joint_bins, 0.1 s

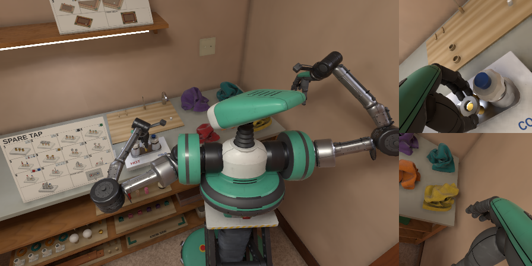R joints 47 116 21 122 123 -92 38, 301 -282 387, 0 0 -100, 100 0 0, 96, tips 15 -12 123, 21 106 124, 4 106 125, -13 107 122, -28 104 102. L joints 109 124 -92 142 67 -71 42, 337 432 93, -2 1 -100, -93 -36 2, 29, tips 15 -24 125, 24 -67 125, 6 -68 125, -10 -43 56, -22 -42 51. Torso joints 213. Base. Camera -545 193 920, 75 -4 -66, -5 -100 0

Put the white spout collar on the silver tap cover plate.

128 128 128 128 128 128 128 255 128 128 128 128 128 128 128 128 128 128 128 128 128 128 128 128 128 128 128 128 128 128 38 128 128 128 128 128 128 128 128 128 128 128 128 128 128 128 128 128 128 128
